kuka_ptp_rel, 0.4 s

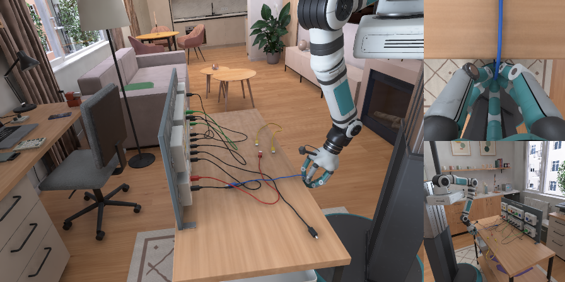R joints -60 91 120 14 -55 161, 238 211 776, 36 23 -90, -29 -89 -34, 2, tips 0 -9 145, 9 -3 145, 6 8 145, -5 8 146, -9 -3 146. Torso joints 943. Base. Camera 146 1029 1410, 45 -75 -48, -88 -47 -9

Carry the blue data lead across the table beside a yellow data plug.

PTP_REL {A1 1.47, A2 -9.02, A3 6.51, A4 -0.96, A5 7.04, A6 -0.80}
GRIP(0.0)
